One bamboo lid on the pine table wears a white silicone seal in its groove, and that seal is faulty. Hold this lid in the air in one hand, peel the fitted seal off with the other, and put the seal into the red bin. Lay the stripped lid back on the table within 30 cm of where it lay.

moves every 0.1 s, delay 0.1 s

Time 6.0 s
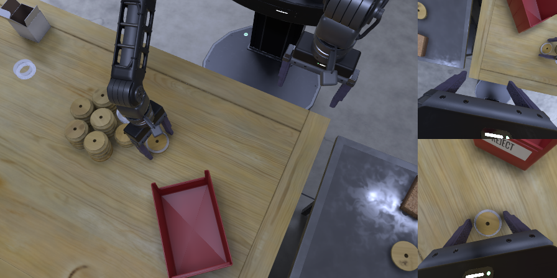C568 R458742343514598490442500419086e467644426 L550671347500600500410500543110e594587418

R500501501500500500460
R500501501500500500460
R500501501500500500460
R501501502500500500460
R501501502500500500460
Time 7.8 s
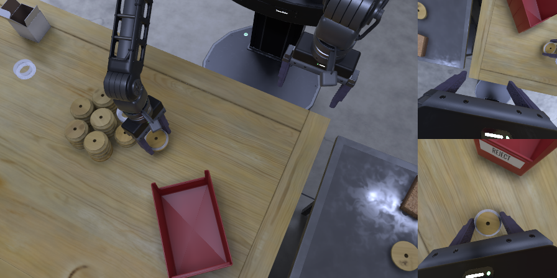C568 R458734343516598488443499418069e467638428 L550671347500600500410500543110e594588418

R518463499492492492500 L475497499498498506500
R522465499490491490500 L464496498497497508460
R524466498489491489500 L455494498497496511460
R525466498489490489500 L449494497497496513460
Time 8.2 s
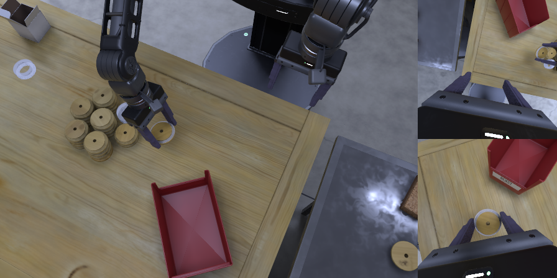C568 R466719342527594479451495413069e463628435 L539670346492600497409493541083e591588417

R525466498489490489500 L447494496496496514460
R524465498489491489500 L446494496496496514460
R524465499489491489500 L449496496496496513467
R524466499489490490500 L453499496496497511500
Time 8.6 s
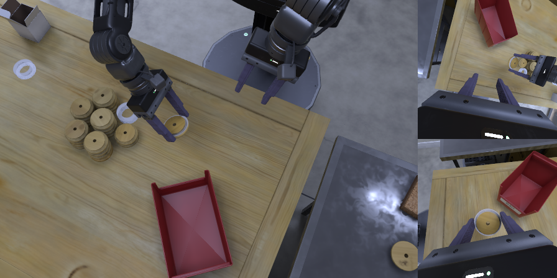C568 R477704340545584469463487408069e457623442 L516668344473596492409477536047e586589415

R522469499490491491500 L461505496497498509500
R519474500492493492500 L470512496498498507500
R514482500494495494500 L480517497
R509488500496496496500 L488518498
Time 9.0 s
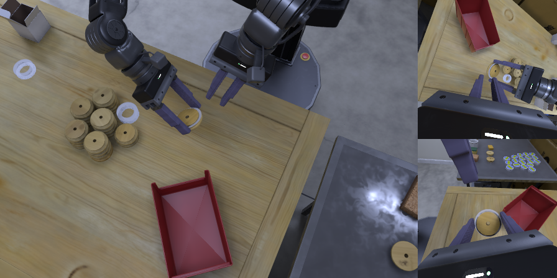C568 R486690340560572465473477407069e454622446 L498671342461591487412467533023e580591413

R505494501 L493514498
L497509499
L499503500
hold
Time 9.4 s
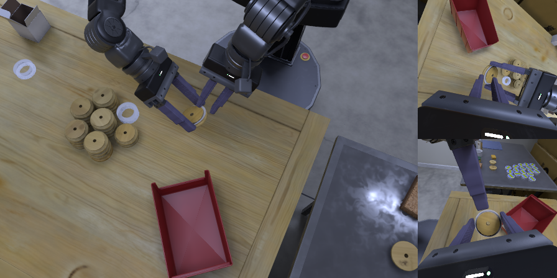C568 R488688340564568465475475407069e453623446 L494677341460591486412466533023e577593411

hold
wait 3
R502498501 L502499502
hold
hold
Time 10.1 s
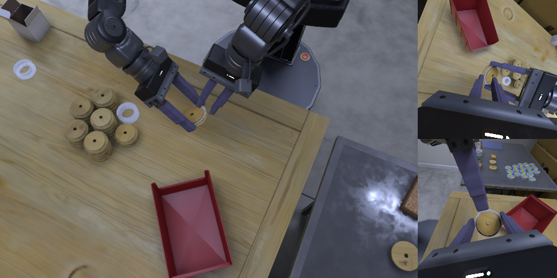C568 R489687340564568465475475407069e453623446 L494677341460591486412466533023e577593411

hold
L501500500501500503509
L502501500502501506500
L503503500502503510500
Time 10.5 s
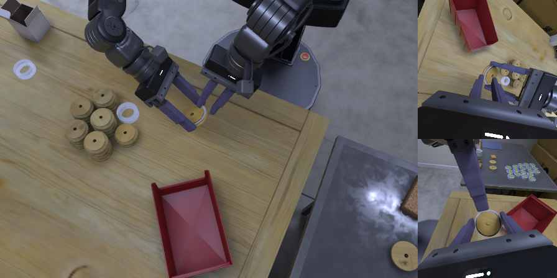C568 R489687340564568464475475407069e453623446 L494678341457590487413463533023e578593410

L503504499503504514500
L503504499504504516500
L503504499505504516500
L504504499505505516500
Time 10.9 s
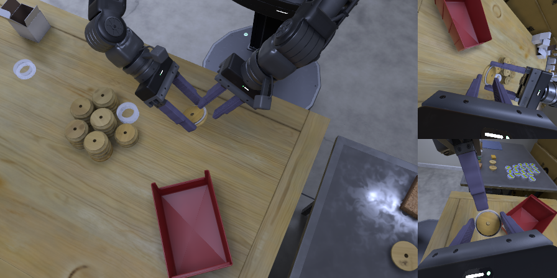C568 R489687340564568464475475407069e453623446 L495679340442581493423447535032e586595406

L504504499504505517500
L504504499504505517500
L504504499504505517500
L502503499504504517500
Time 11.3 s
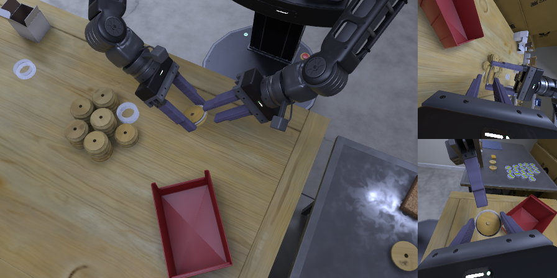C568 R489687340564568464475475407069e453623447 L497682339422562505443426536032e594600398

L499504499504504515500
L494505501503503512500
L489506502502502509500
R500499502 L487506503501502506500
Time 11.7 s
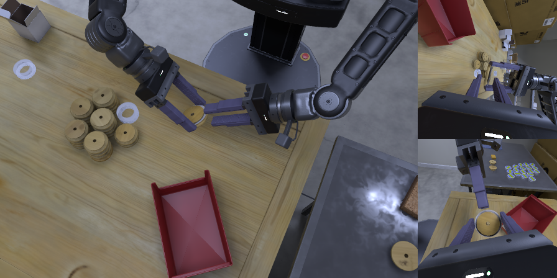C568 R489687340564568464475475407069e453623447 L495684339411544512462414533032e599609390

L488506503501501503500
L492504502e492505496
L495501502
L498500502
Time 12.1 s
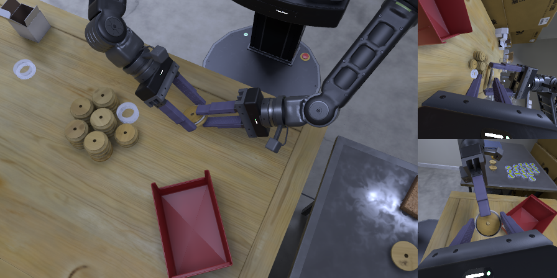C568 R489687340564568465475475407069e453623447 L490686339409540514466412533032e597613386

hold
hold
L500499501500500501469
hold
L500499501500500500500
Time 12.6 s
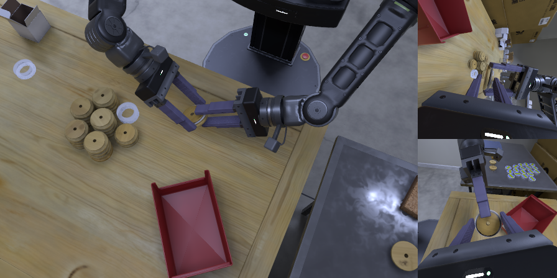C568 R489687340564568464475475407069e453623447 L490686340409540514466412533032e597614386

hold
hold
hold
L501500501
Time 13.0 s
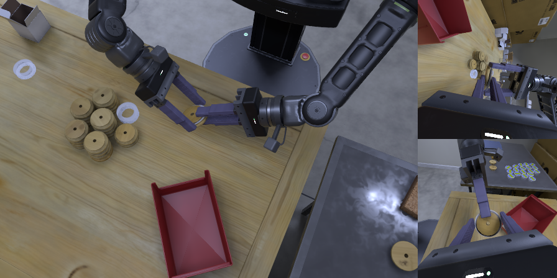C568 R489687340564568464475475407069e453623447 L490686340409540514466412533016e596613386

hold
hold
R500499501499500500510
R500499501499500500509
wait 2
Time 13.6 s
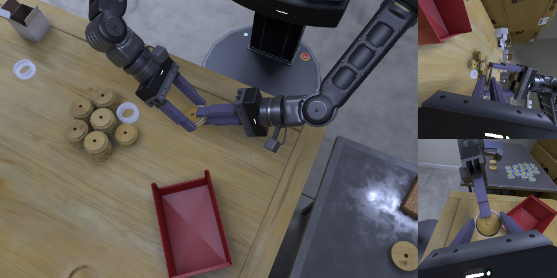C568 R489688340564568464475474407069e453623447 L490686340409540513467412533015e597614386

hold
hold
hold
R500502500
R500505500
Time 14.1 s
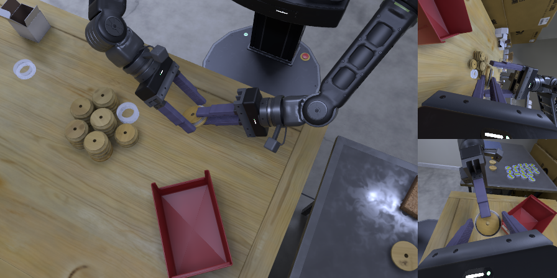C568 R489687340564568464475474407078e453623447 L490687340409540514466412533015e596614386

hold
hold
R500499501500500500460
R501499501500500500460
R501499501500500500460
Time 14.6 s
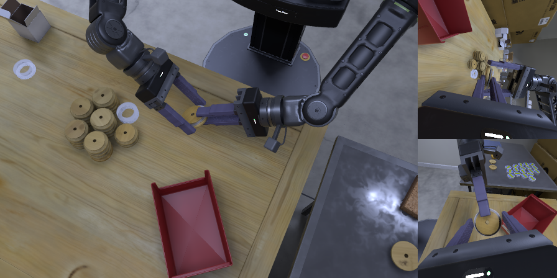C568 R489689339564568464475474407078e453624446 L490687340409540514466412533015e596613386

hold
R500499501500500500460
R500499501500500500460
R500499501500500500490
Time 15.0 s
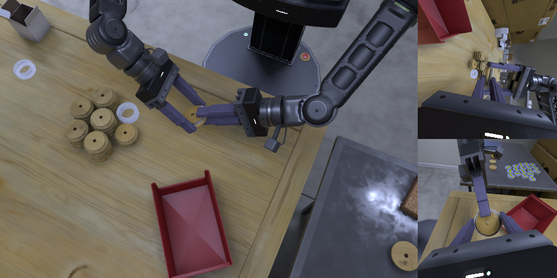C568 R489689339564568464475474407069e453624446 L490687340409540514466412533015e596613386

R500499501500500500490
R500499501500500500490
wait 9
L501499501500500500513
hold
hold
hold
R500499501
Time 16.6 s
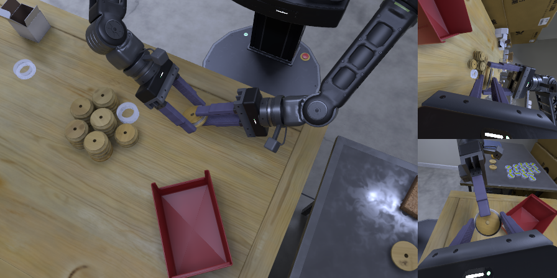C568 R489689339564568464475475407069e453624446 L490687340409540514466412532027e597613386

hold
L502498501
L505497500499500499500
L510495499499500498500
L514493499499499497500
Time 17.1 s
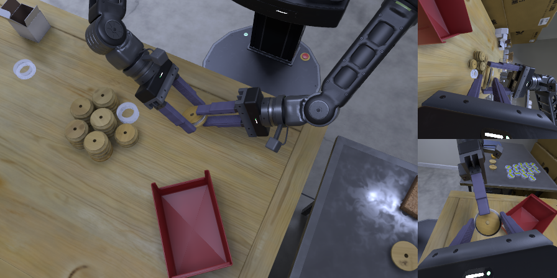C568 R488689339564568464475475407069e453624446 L491686340409540513466412533028e597613387

L514492500498498494494
L510493501498498490500
L504494502497497487500
L501496502496496484500
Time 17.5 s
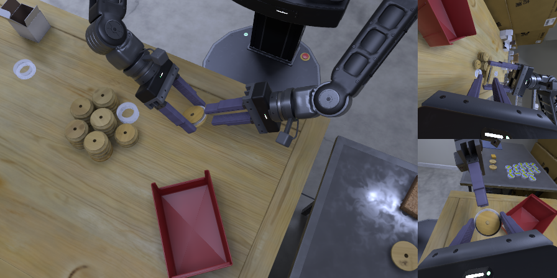C568 R489689339564568464475475407069e453624446 L496683339413549510457416534028e598607392

L500495502495495483500
L500494502495495483500
L500495502496496484500
L500495502496496484500
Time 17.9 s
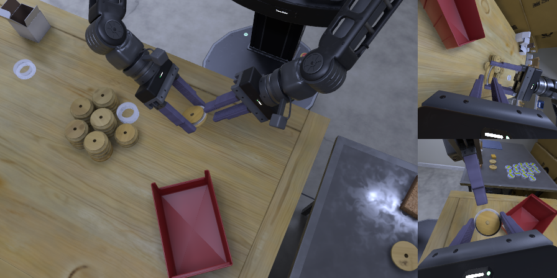C568 R489689339564568464475475407069e453624446 L496681340427569501436432535022e593598400

L500496502497496487500
L500496502497497491500
L501498501498499494500
hold
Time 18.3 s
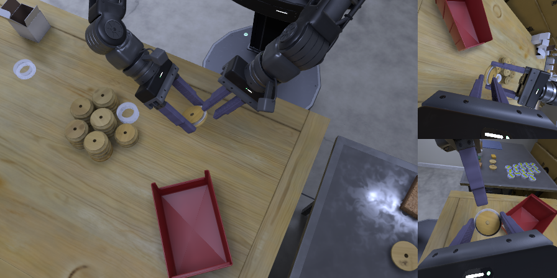C568 R488689339564568464475475407069e453624446 L496680340442581493422447535022e586595406

hold
hold
hold
L499501501
L497504501
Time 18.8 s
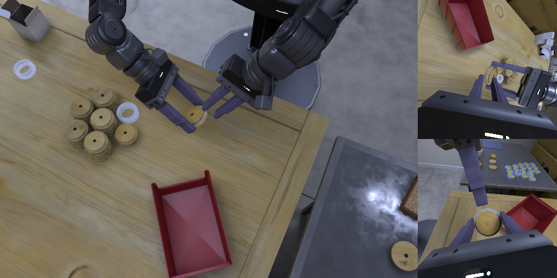C568 R488689339564568464475475407069e453624446 L496680340444582493421449535022e586594406

L495507501
L495508500
L495507500
L496505500
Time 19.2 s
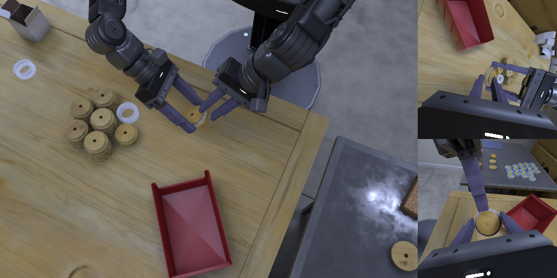C568 R488689339564568464475475407069e453624446 L494683340444582493421449535022e584596405

L497503500
L499502500
L500501501
hold
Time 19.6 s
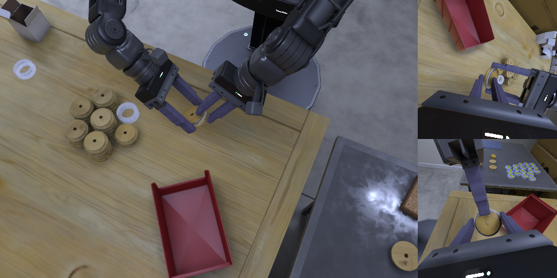C568 R488689339564568464475475407069e453624446 L493685339444582493421449535022e582597404

hold
L501499501500500501478
hold
hold
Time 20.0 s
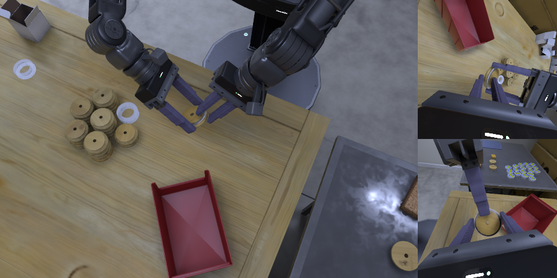C568 R488689339564568464475475407069e453624446 L493685339443582493422449535022e583597404

hold
hold
R501498501
hold
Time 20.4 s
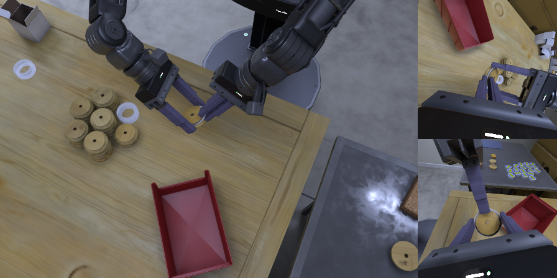C568 R488689339564568464475475407069e453624446 L493685339443582493422449535003e583597404

hold
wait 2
L500500501
L505496501
L509492501
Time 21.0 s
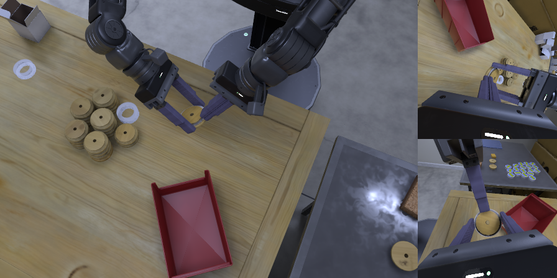C568 R488689339564568464475475407069e453624446 L493684339443582493422449535000e583597404

L511493500
L512497499
L511501497500500501500
L510506495500500502500
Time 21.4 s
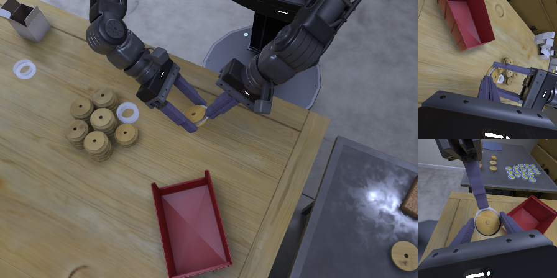C568 R489688339565567465475475407069e453624446 L496683339443582493422448535000e586595405

L508511495501501503500
L507515494501501504500
L505517494501501505500
L502519495501501505500
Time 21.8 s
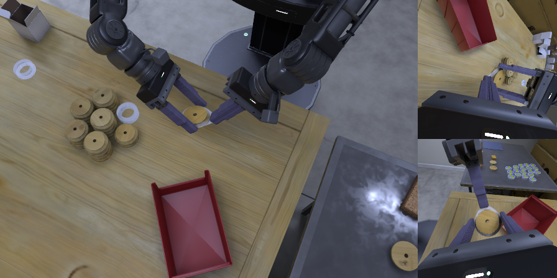C568 R489689339564568464475475407069e453624446 L498687337439579495425444536000e588598402

L499519495501501505500
L496518497501501505500
L495515498501500504500
L495512499501500503500
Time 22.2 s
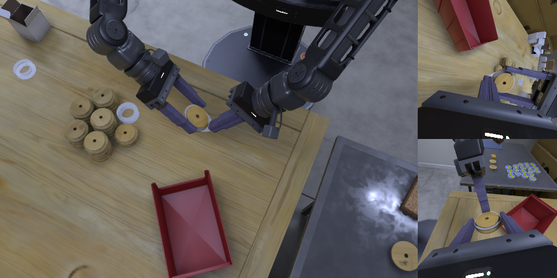C568 R489689339564568464475475407069e453624446 L497695336432573498431437536000e589603395

L497508499
L499506499500500500500
L500504500500500500500
hold
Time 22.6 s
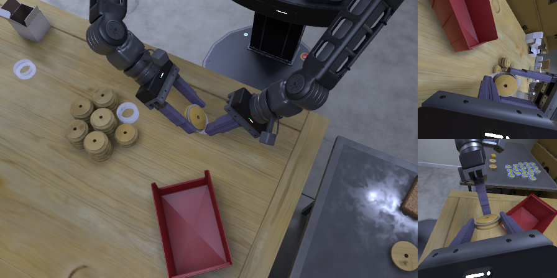C568 R489689339564568464475475407069e453624446 L495697335429571500434434536000e589606392

hold
L505500501500500500500
L508498500500500501500
L507496500
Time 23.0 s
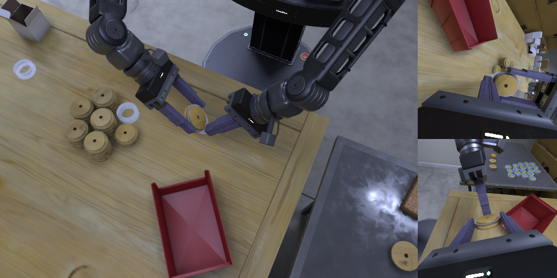C568 R489689339564568464475475407069e453624446 L495697335429570500435433536000e590606392

L505493502
L502491503
L499491504
L497491505
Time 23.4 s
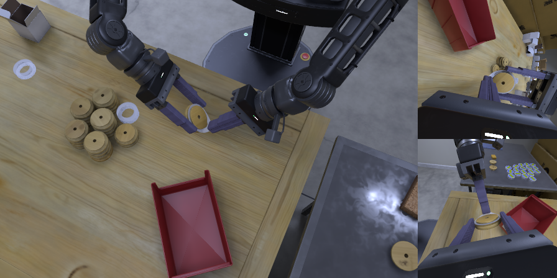C568 R489689339564568465475475407069e453624446 L497694336428569500435433536000e592605394

L496490507
L496491510500501501500
L497493512501501502500
L498494514501501502500
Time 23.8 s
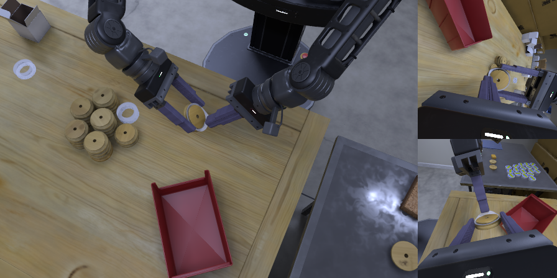C568 R488689340564568465475475406069e453624446 L495691338428570500435433536000e592602396

L499494516501501502500
L501494517501501502500
L502495518501502503500
L502496518
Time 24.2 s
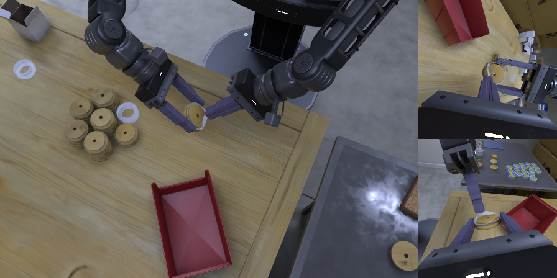C568 R488689340564568465476475406069e453624446 L495688342427568500437431535000e594600398

L503496518502502502500
L503495518502502503500
L503493517502503504500
L501490516502504505500
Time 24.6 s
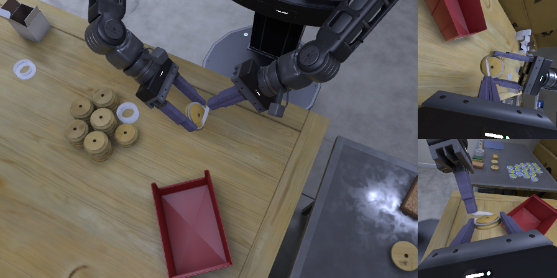C568 R489689340565568466477476406069e453624446 L496686348424565501440428535000e598598401

L501489513502503505500
L500492511502503503500
hold
hold
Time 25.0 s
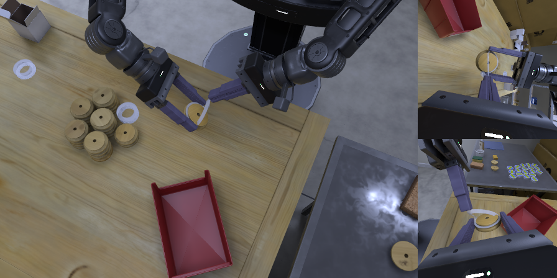C568 R489688340565568466476475406069e453624446 L497683351420560503445425535000e601597402

L501499506
hold
hold
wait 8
L499492503502502502500
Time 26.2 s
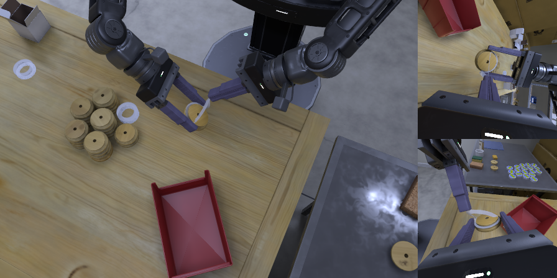C568 R489688340565568466476475406069e453624446 L497683351420560503445424535000e601598402

L497485500502503503500
L496483496502503504500
L496482491502502505500
L496483486502502505500
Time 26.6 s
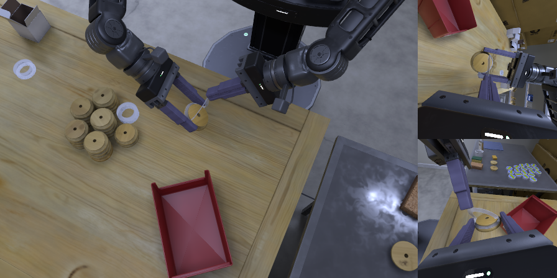C568 R489688340565568465476475406069e453624446 L495678350418557506448422535000e601598401

L496484484501502505500
L498484481501502505500
L500484480501502505500
L503484479501501505500
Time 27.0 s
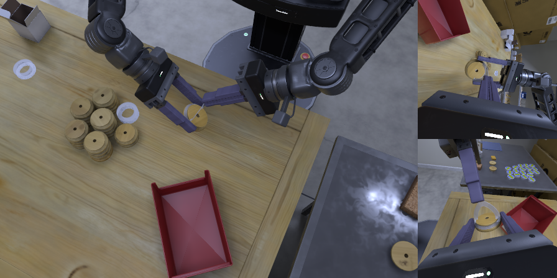C568 R489688339565567464475475407069e453624446 L494674343415552509453419535000e599602397

L506486480501500505500
L509486481501500506500
L512485483500500506500
L509489489500500504500
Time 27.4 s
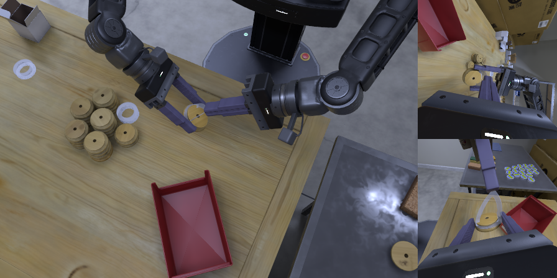C568 R489687339565567464474474407069e453624446 L495668334412546512460415533000e598606392

hold
hold
hold
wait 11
L496493504
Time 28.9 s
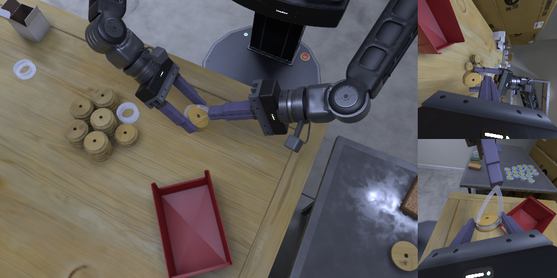C568 R489687339565567464474474407069e453623446 L497667332411544513463413533000e599608391

L489493511
L485494516
L484495519
L485496520
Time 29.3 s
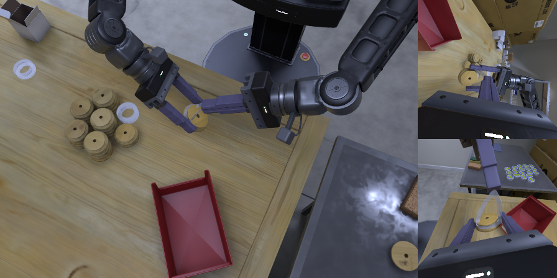C568 R489687339565567464475474407069e453624446 L492666337411544513463413533000e598606393

L487496520
L491494518e497493507
L496493515
L504492509
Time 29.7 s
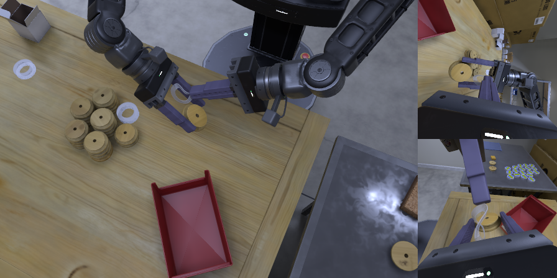C568 R488688339564568464475475407069e453624446 L486665345411543512463413534000e598602396

L510489503
L517485498
L520485497
L514490498
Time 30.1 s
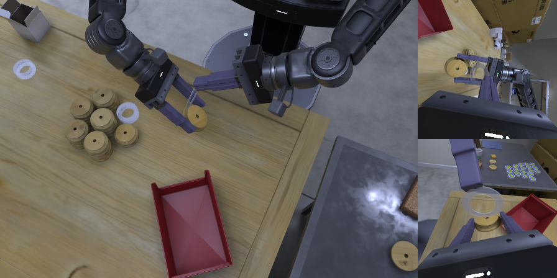C568 R488689339564568464475475407069e453624446 L490660346410543512463413533000e600599400

hold
hold
L500500501
hold
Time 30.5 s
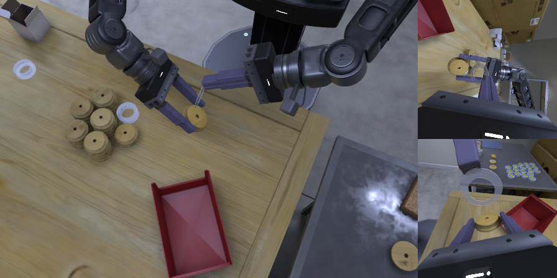C568 R488689339564568464475475407069e453624446 L494658345410543512463413533000e602598401

hold
hold
hold
hold
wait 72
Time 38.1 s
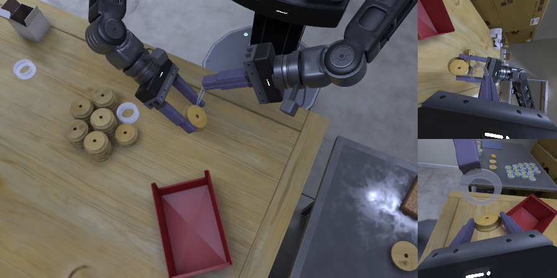C568 R488689339564568464475475407069e453624446 L494658345410543512463413533000e602598401

hold
hold
hold
hold
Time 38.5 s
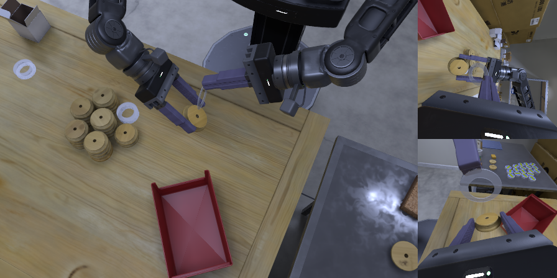C568 R488689339564568464475475407069e453624446 L494658345410543512463413533000e602598401

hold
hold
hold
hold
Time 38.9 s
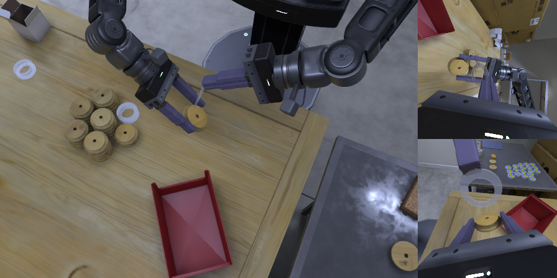C568 R488689339564568464475475407069e453624446 L494658345410543512463413533000e602598401

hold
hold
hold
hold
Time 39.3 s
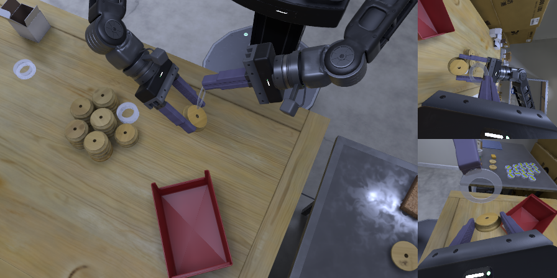C568 R488689339564568464475475407069e453624446 L494658345410543512463413533000e602598401

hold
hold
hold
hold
